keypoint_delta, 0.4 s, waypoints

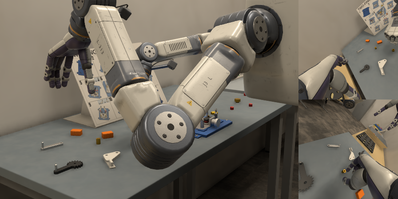R -39 360 1188, 1 100 0, -37 0 -93, 9, tips 15 30 124, 15 64 126, 6 43 74, -10 40 66, -21 39 59. L -178 188 917, 0 100 0, 72 0 -70, 96, tips 15 12 123, 21 -106 124, 4 -106 125, -13 -107 122, -28 -104 102. Base. Camera 1233, 0 24 97, 100 2 0

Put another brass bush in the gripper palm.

R471521477501500503495500496t500500500i499500500m500500501r500500500l499500499 L500500500500500500500500500 B500500500
